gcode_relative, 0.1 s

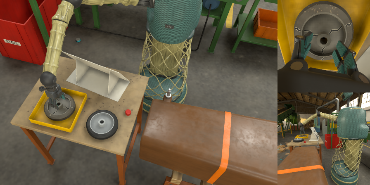R 844 -592 89, 0 0 -100, -98 18 0, 68. Base. Camera 1569 56 1400, -57 -10 -82, -22 98 3

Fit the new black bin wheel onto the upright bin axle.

G91 G1 X3.3 Y19.6 Z7.4 A0.1 B-0.1 C1.7 S68.2
